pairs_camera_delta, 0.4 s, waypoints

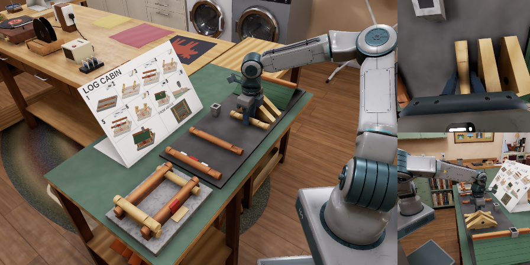R 190 -51 1126, 5 76 64, 61 -54 59, 33. Camera 721, -6 -77 -64

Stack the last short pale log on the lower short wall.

position x=+0 y=+2 z=+2 rotation rx=-0.2 ry=+0.5 rz=+0.7 grip=-33
